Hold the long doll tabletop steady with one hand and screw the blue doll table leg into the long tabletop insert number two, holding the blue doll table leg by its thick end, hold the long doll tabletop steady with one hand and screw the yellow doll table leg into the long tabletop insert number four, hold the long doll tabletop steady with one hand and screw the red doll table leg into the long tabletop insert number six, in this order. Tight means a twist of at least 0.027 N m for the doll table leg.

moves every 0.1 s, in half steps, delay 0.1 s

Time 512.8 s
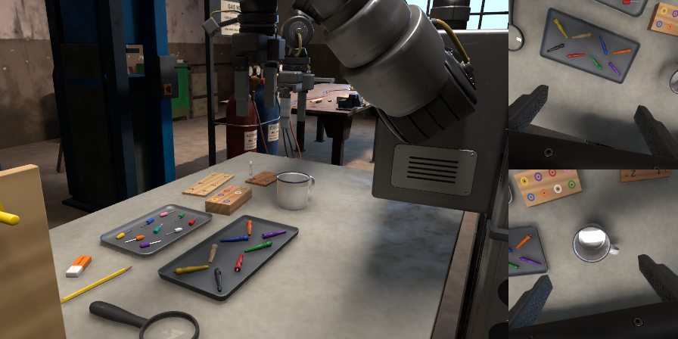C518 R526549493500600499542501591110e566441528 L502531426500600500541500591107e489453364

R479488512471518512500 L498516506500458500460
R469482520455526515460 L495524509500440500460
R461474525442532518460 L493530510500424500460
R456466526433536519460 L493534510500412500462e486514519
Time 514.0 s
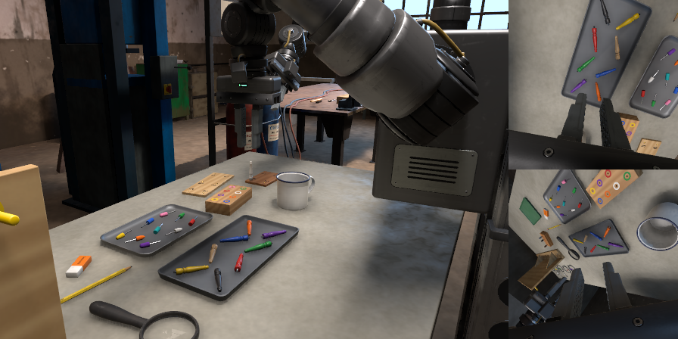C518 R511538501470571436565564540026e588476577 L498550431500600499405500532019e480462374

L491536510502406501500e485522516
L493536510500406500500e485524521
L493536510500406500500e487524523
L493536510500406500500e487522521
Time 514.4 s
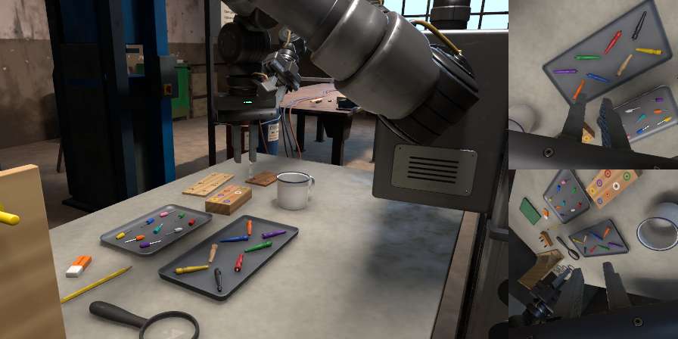C518 R511539501470571436565564540026e588476577 L497558433500600500406500466019e477466378

L493536510500406500500
L491536510500406500500
L491536508499406502500
L491538508499406502500
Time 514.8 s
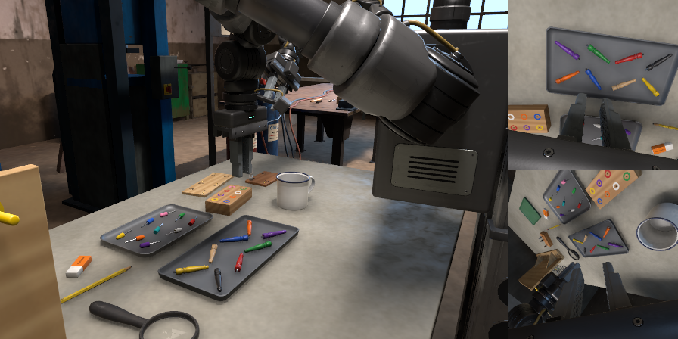C518 R511539501470571436565564540026e588476577 L495565435501600500448500415019e474471382

L493542510500414500500e487528521
L495548509500422500500e487532521
L496560507500440500500e484542524
L497572503500458500500
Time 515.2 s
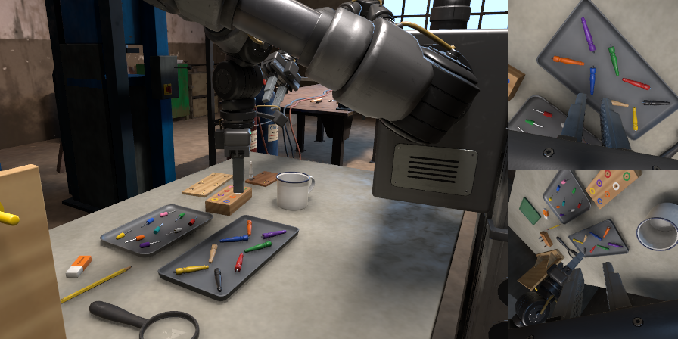C518 R512539501470571436565564540026e588476577 L493574437500600500504500400019e471478386

L497576501500478500500
L500572500500492500500
L500556500
L502536501
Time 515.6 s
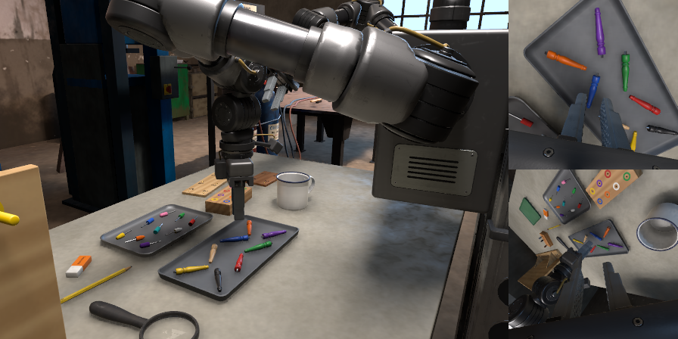C518 R511539501470571436565564540026e588476577 L493591437501600499518499402019e466492392

L500516500
hold
hold
hold
L506504500
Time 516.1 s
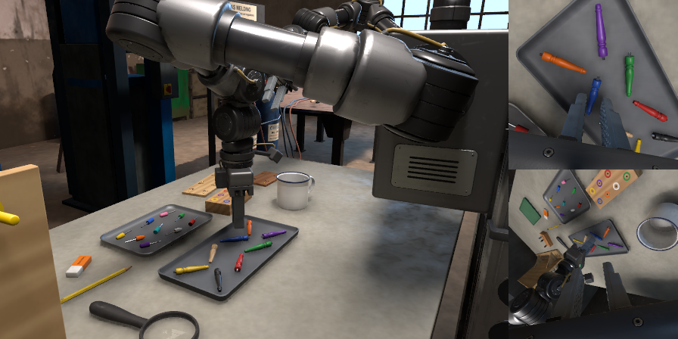C518 R511539501470571436565564540026e588476577 L493593437500600500518500402019e466494392

L511512499
L515522500500502500500
L513528500
L511530499500502500500
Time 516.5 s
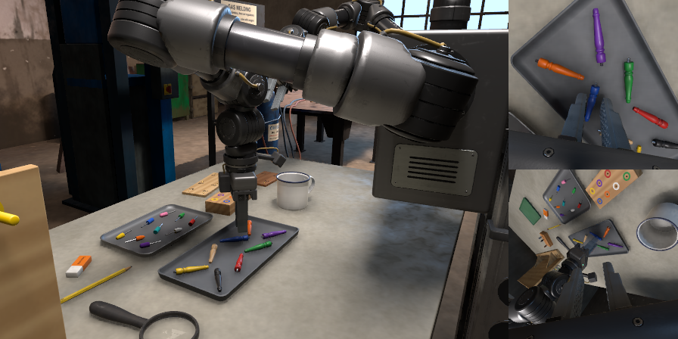C518 R512539501470571436565564540026e588476577 L495597437500600500517499401019e465497394

L506526500
L504520499
L500514500
hold
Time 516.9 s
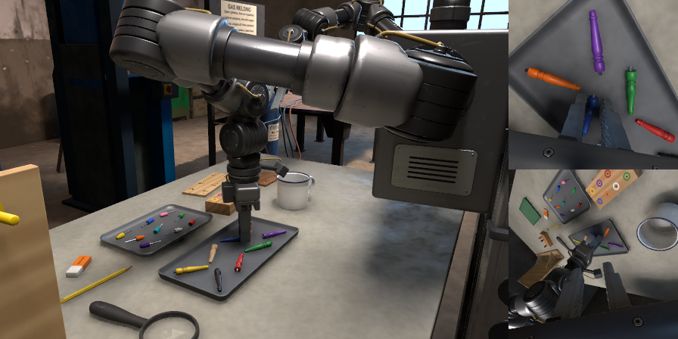C518 R511539501470571436565564540026e588476577 L496601437500600500517500401019e465501396

hold
hold
L500500500500500500490
hold
hold
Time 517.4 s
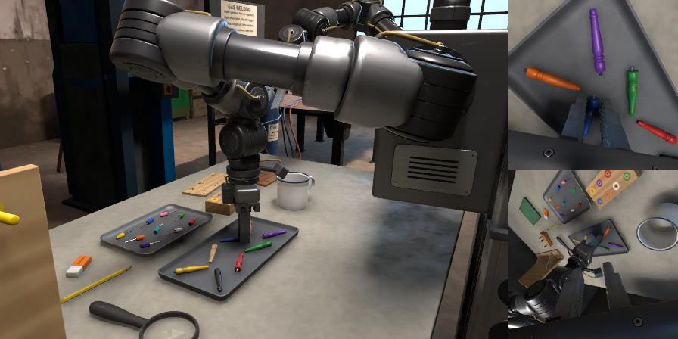C518 R511539501470571436565564540026e588476577 L496601437500600500517500401012e464501396

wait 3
L501500498
L501498496
L502498494
L501498496500500500508e502492501
hold
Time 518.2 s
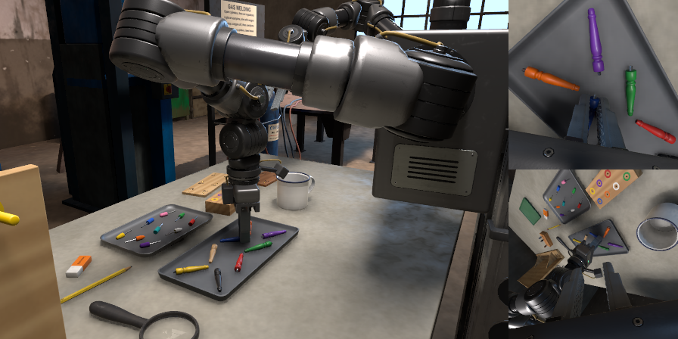C518 R511539501470571436565564540026e588476577 L496601437500600500517500401011e464501395

hold
hold
hold
hold
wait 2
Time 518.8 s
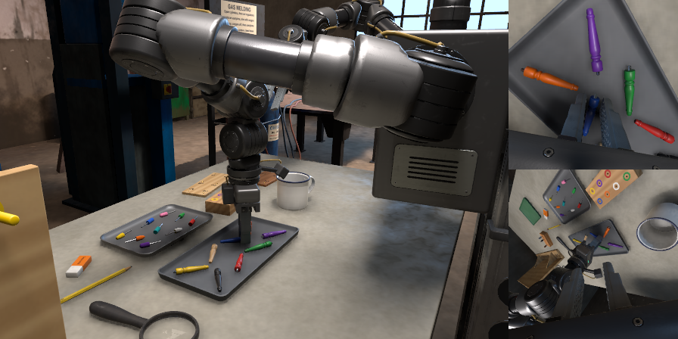C518 R511539501470571436565564540026e588476577 L496601437500600500517500401019e465500396

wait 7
L506500500
L515500500
L518502502
L516502503500500500490
hold
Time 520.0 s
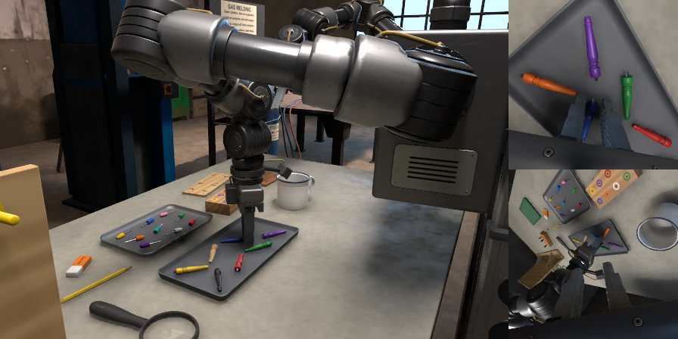C518 R511539501470571436565564540026e588476577 L498601437500600500517500401019e465501397

hold
L501500498
hold
hold
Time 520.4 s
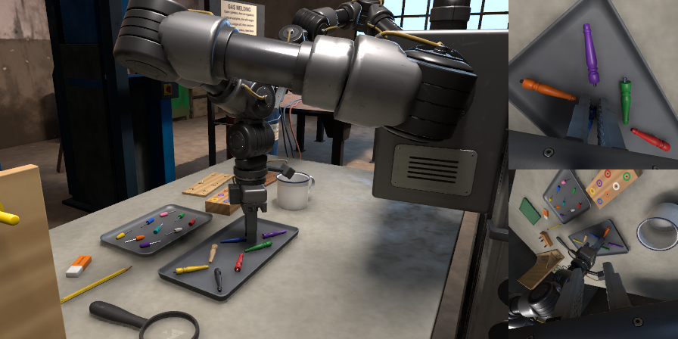C518 R511539501470571436565564540026e588476577 L500601437500600500517500401011e465501398

hold
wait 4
L500486500
L500472500502502501500
L501450504502506501500
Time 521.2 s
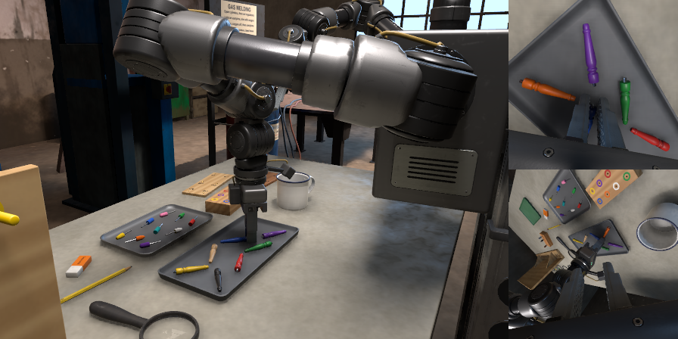C518 R511539501470571436565564540026e588476577 L500601437501600500517499401011e465500398

L501436509505512497500
L500430519512530495500
L499434529516548495500
R497502497 L500446542525566495500e502476454
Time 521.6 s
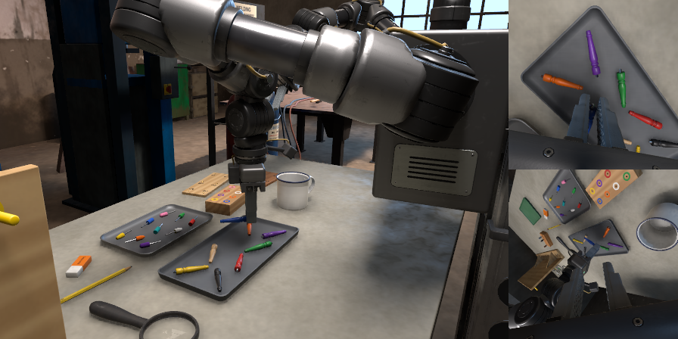C518 R512539501470571436565564540026e588476577 L500589439502600504506504400011e466491393

R496504492 L501460551532578497500e496496453
R495508488 L502466555537584501500e490514451
R493512483501498503500 L501468557541588504500e490520453
R488516479 L502468555543586509500
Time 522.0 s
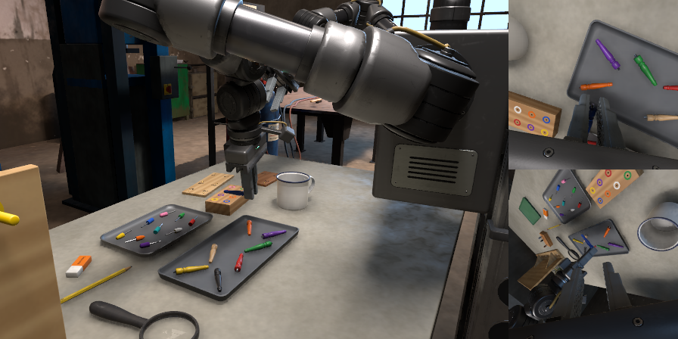C518 R511540499470571436565564540026e585476577 L500578450511596524449526418011e466490381

R487516475 L501466557546584514500
R487518475499498502500 L501464557548582519500
R487518475 L500466554551580524500
R487518475501498503500 L502466555554578529500
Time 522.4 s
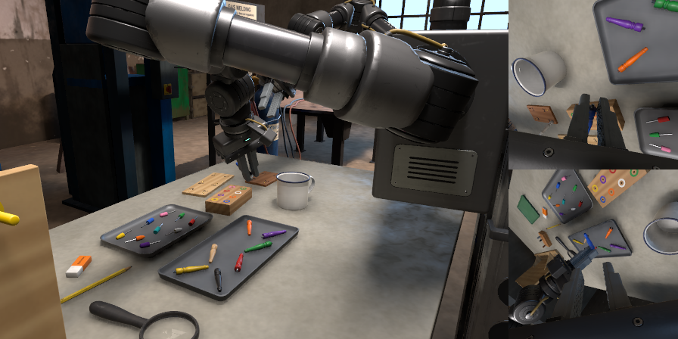C518 R508543495470571436564565542026e581476575 L500572460520589542414536464011e464494376

R487516475 L500466554555574532500e494530477
R489516476 L499466550551564533500
R491514481 L500472540545552529500
R494510486500498500500 L503478530535538523500
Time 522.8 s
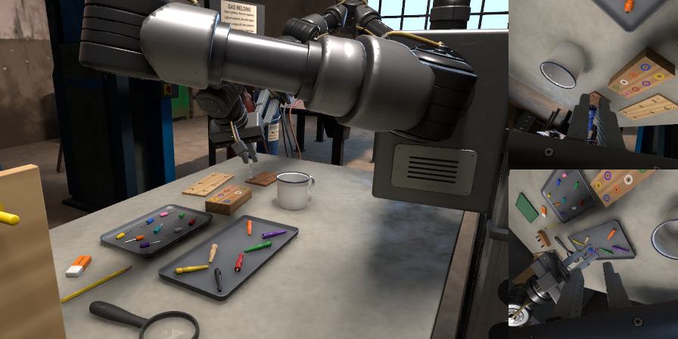C518 R506547489470571436563565543026e573478573 L500565472529574561405514528011e463502371

R496506492 L500488519522522515500
L501492511510510507500
R500502500 L501498503504504501500
hold
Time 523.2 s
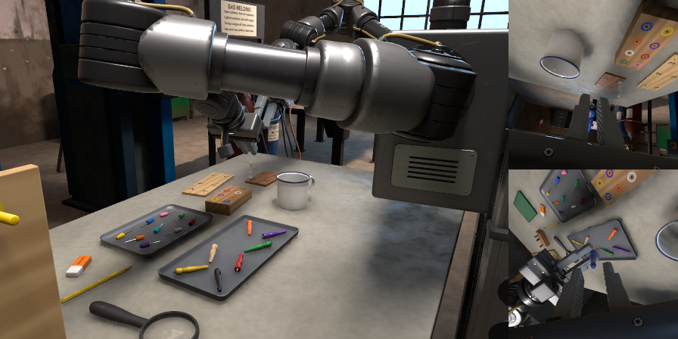C518 R505548488470571436562565543026e572478572 L500562476531568566409500542011e463504370

hold
L500500500
R499502496499500502496
R497508491
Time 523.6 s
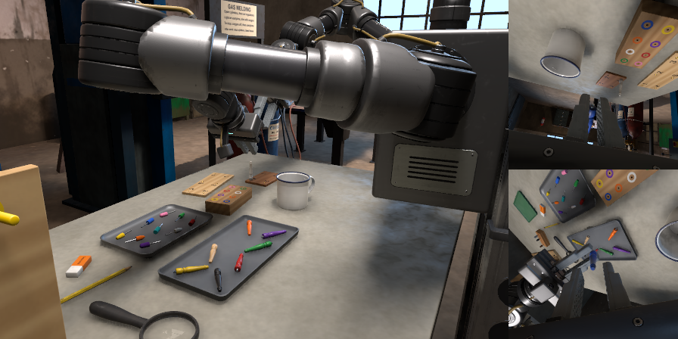C518 R505548488470571436562565543026e572478572 L500562476532568566410500543011e463504370

R493518481
R487528473
R485534466
R485534466e457510478
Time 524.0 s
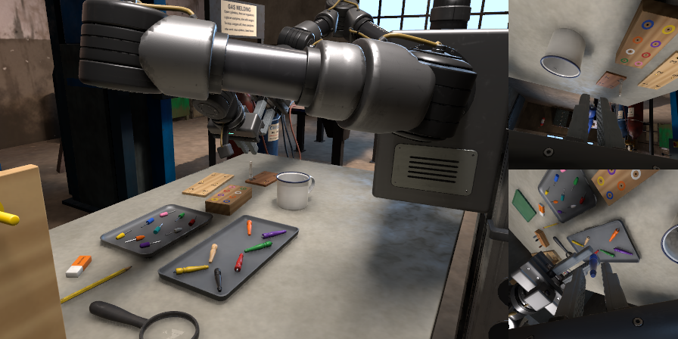C518 R503553484470570436562566543022e567480571 L500562476532568566410500543011e463504370

R489530469e462508480
R491524476e469510484
R495518484e478510489
R496510492e487506494
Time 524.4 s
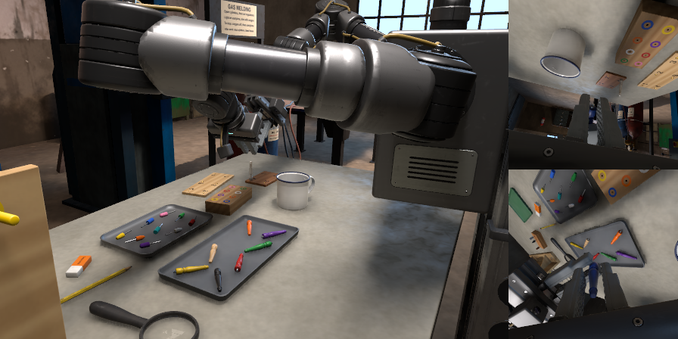C518 R501559478470570436562566543022e558483566 L500562476532568566410500543011e463504370

R499504496e493504496
Re497502497
R500500500500500500488
R500500500
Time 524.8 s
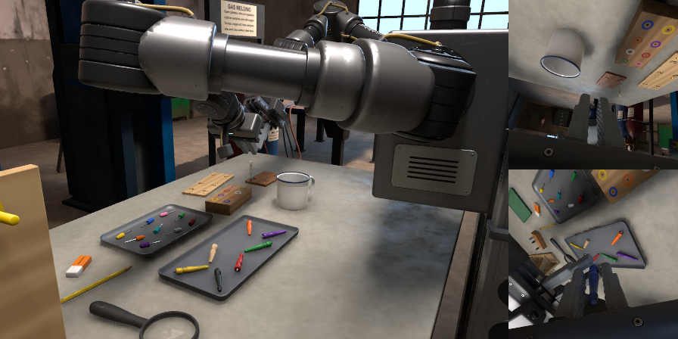C518 R500559477470570436562566543016e558483566 L500562476532568566410500543011e463504370

hold
R500500500500500500497
hold
hold
L502500501500500500515
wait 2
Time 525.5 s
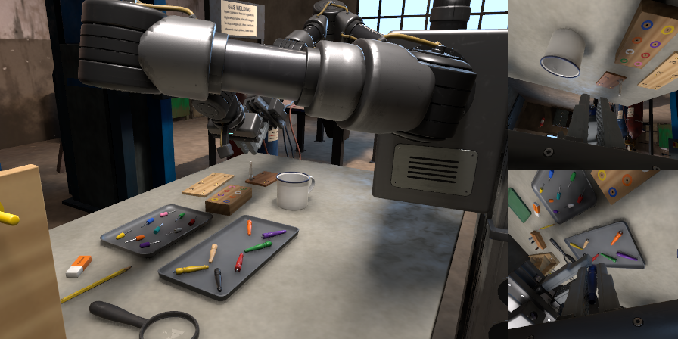C518 R500560477470570436562566543011e558483566 L500562476532568566410500543011e463504370

L500500500
hold
hold
R500498500 L497500495500500500504
R502498501 L493500487
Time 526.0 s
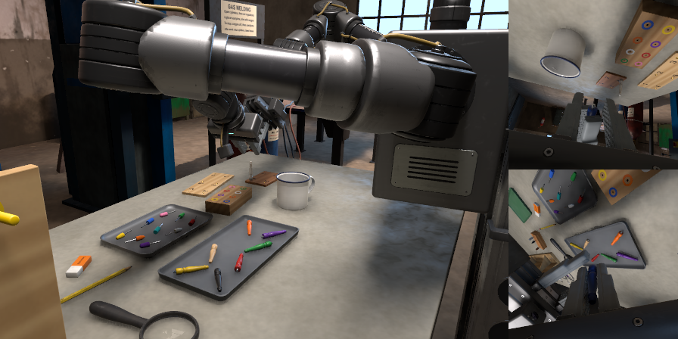C518 R500559477470570436562566543011e558483566 L500562476532568566410500543030e463504370

R501496504503500499500 L488500477498498499540
R501496509 L481502467497494495540
R493500521506502495500 L471504466493486487540
R484508539511506491500 L463508472486474477536
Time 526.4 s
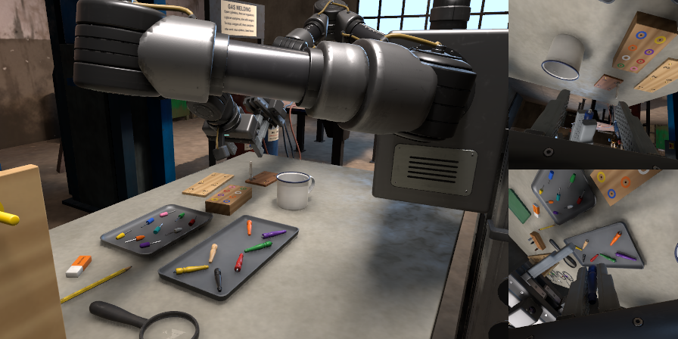C518 R500559479471572437563564544011e559482566 L496563470531568566408505538073e463505363

R471520558520508483500 L456508486477460466500
R459534577528510477500 L454512500470448455500
R451542590534514473500 L455512511467440450500e498496518
R444544598538516472500 L453514517466436448500
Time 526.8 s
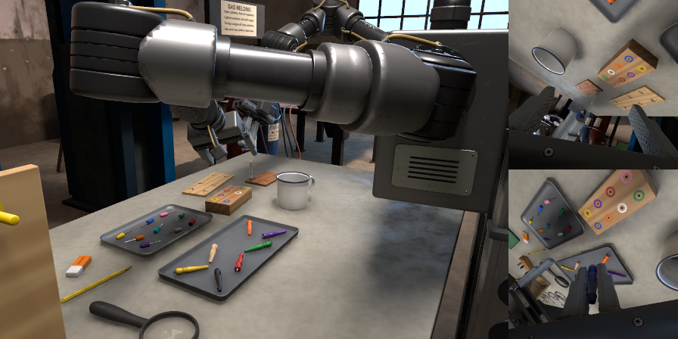C518 R494564491477583450572549548011e556479563 L488565468530570564406532509095e463506361

R445544602540516473500 L451514516466434448500
R446544600539516475500 L453514515465434449500
R446546598539516476500 L455514517467432450500
R450546593538516478500e428526427 L457514524467430450500
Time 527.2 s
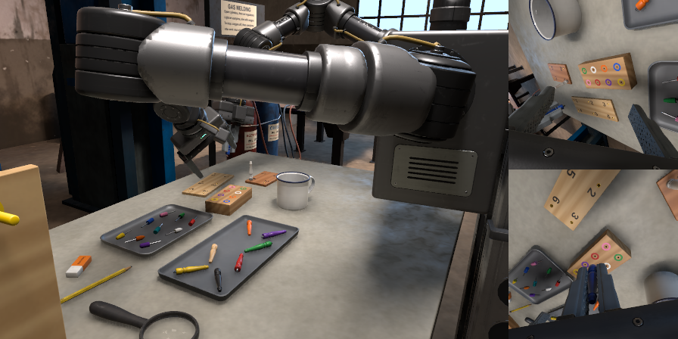C518 R482573512490597477585521549011e546476550 L478567472528574561432560458095e463507366

R459550579533514483500e436540438 L461514532467430450500
R469558559525510487500 L464512541469428453500
R480564538517506493500 L471514552469428453500
R490560518509504497500 L475514561471428453500
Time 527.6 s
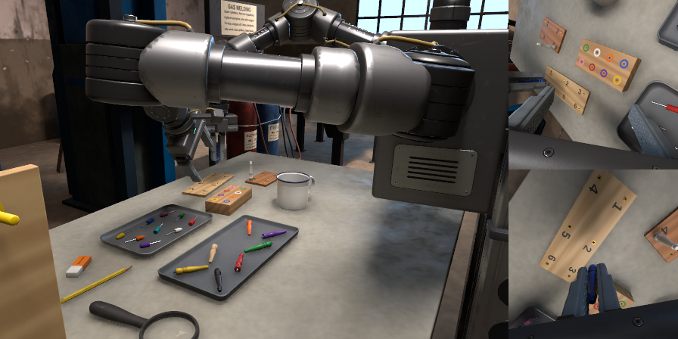C518 R474585527500600498590501543011e531486536 L469571480525578557494560420095e462510379

R498550508 L478512571470426455500
R501534503 L478514571471426458500e509506585
R500520500 L480512571473426458500
L479512569474424456500
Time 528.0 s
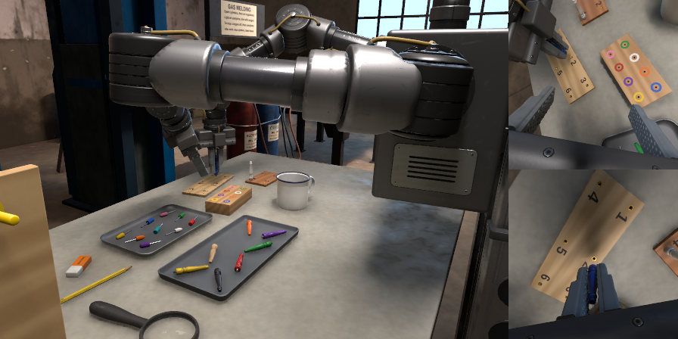C518 R473593528501600499591500542011e529491535 L464573494522582553553536423095e463512397

R501502498502500501500 L480518565475428459500
L482524559478434464500
L485536548482446471500
L489550536485460481500
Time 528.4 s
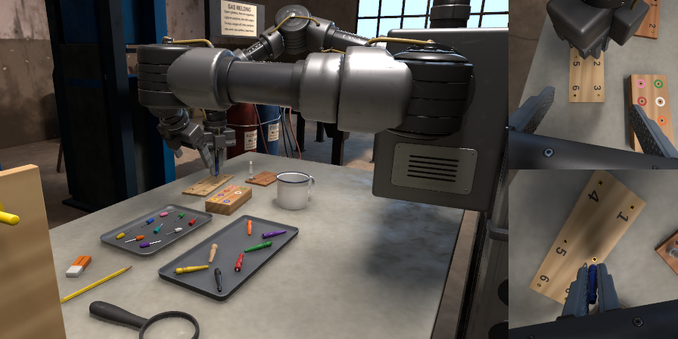C518 R473593528500600500591500543011e529491535 L460578506521584550588506454095e468516414

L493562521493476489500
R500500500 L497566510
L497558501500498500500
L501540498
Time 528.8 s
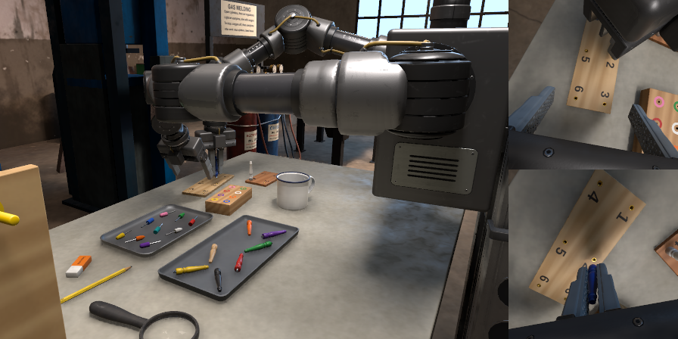C518 R473593527500600500591500543011e529491535 L459591509520585549593500463095e471524419

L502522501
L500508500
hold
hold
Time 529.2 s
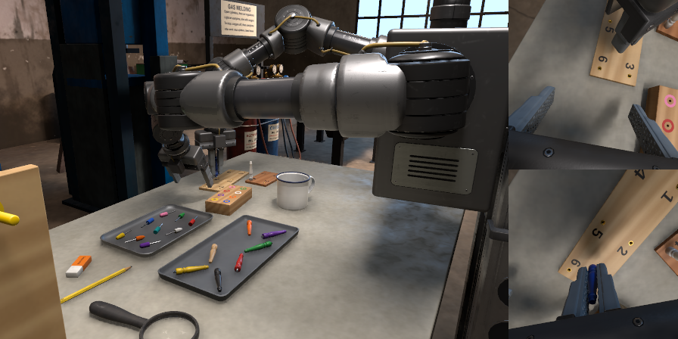C518 R473593528500600500591500542011e529491535 L459594509520585549593500463095e471525419

hold
R507500504500498500500 L507500504
R515500511e512502521 L513500510
R527500521500496500500e522502538 L527500521500502500500
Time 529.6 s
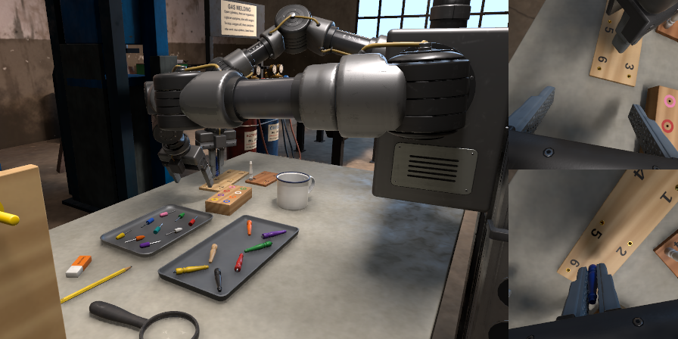C518 R475593528500600500590500543011e530491537 L460594510520585549593500463095e471526420

R538500526498492499500 L535498528
R542498532500492500500 L540498533500502500500
R541500530500492500500 L540500531500502500500
R533498523500494500500 L532500525500502500500
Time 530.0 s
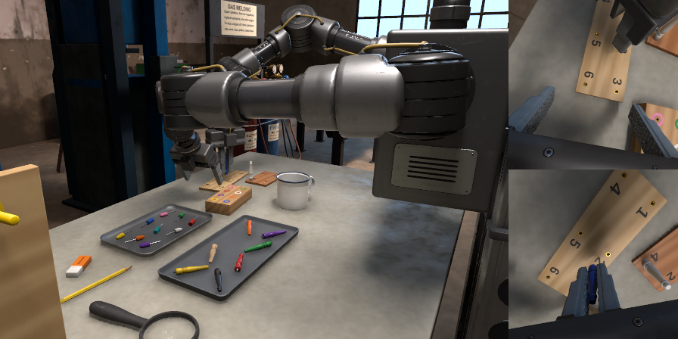C518 R482593534500600500588500547011e534490543 L467594516520585549592500462095e473526423

R521500515500496500500 L521500515500502500500
R510500507 L508500507
hold
hold
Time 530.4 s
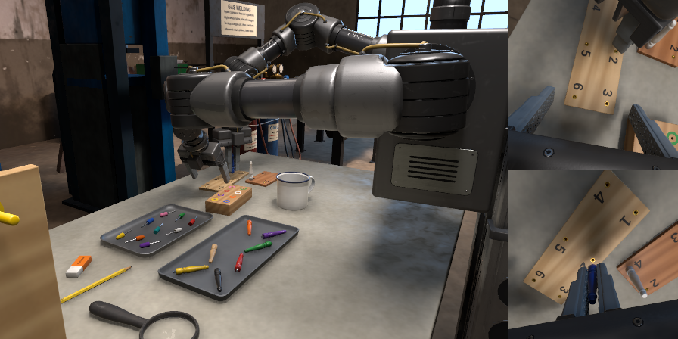C518 R485593537500600500587500550011e537488548 L471594519521585549592500461095e475526427

hold
L500506500
L500512500
L501522498
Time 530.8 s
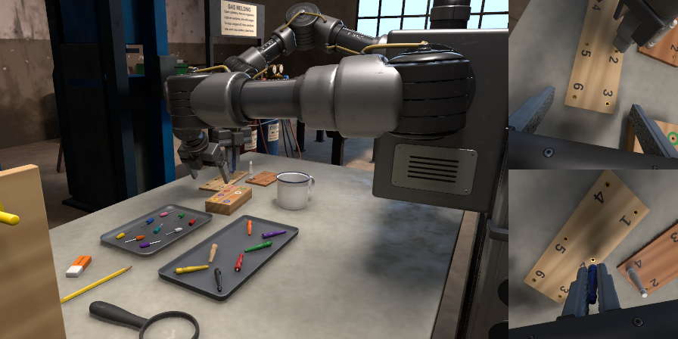C518 R485593537500600500587500549011e537488548 L470595519521585549592500461095e475526427

L501526498
L500526500
L499520502
L500516500
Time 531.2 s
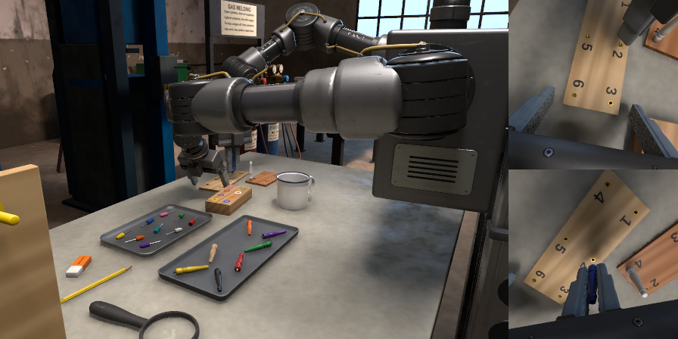C518 R485593537500600500587500549011e537488548 L470600519521585549592500461095e476529427

L501510498500500500476
hold
hold
hold
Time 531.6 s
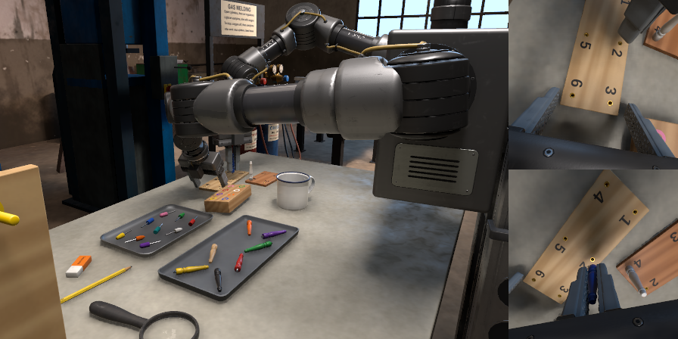C518 R485593537500600500587500549011e537488548 L471601519522585548592499461076e476530428

hold
hold
L496504501499500502496
L496502501
L497498501
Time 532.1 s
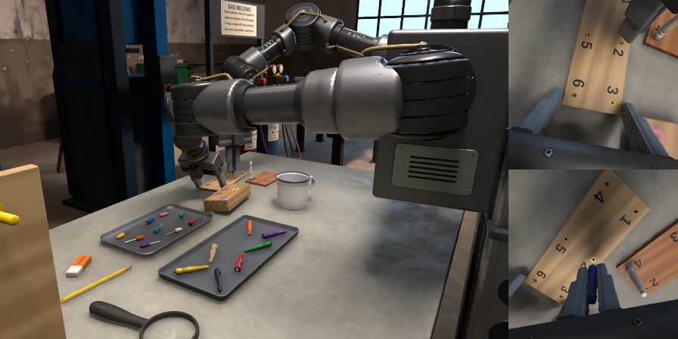C518 R485593537500600500587500549011e537488548 L471601519522585548592499461074e476530428

L498496499501500503510
L498496499502500501506
hold
hold
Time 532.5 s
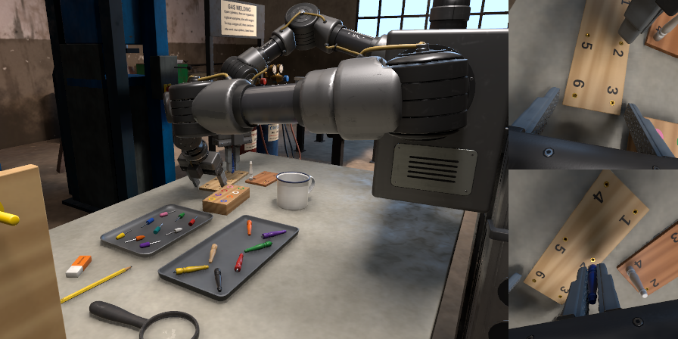C518 R485593537500600500587500549011e537488548 L470600519521585549592500461084e476530427

hold
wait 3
L500502500
L500504500500500500491
L502504501
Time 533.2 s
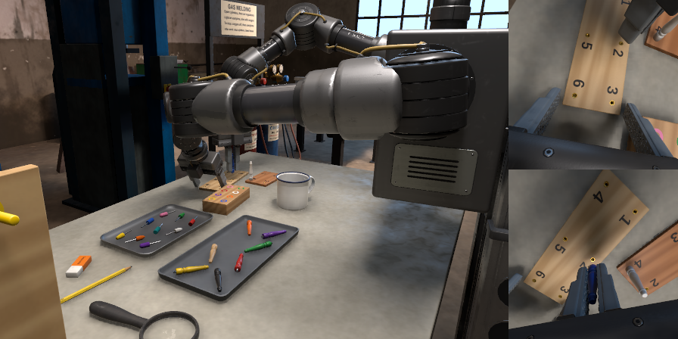C518 R485593537500600500587500549011e537488548 L470601519521585549592500461080e476530427

hold
hold
hold
R496500499 L497500497500500500496
R493500496 L491500495
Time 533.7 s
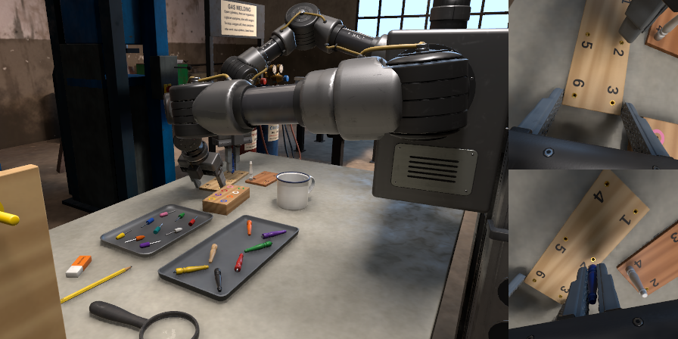C518 R485593537500600500587500549011e537488548 L470601519521585549592500461074e476531427

R487500494 L486500491
R484500491 L484500491
R480500490 L482500490
R482498490 L482500490
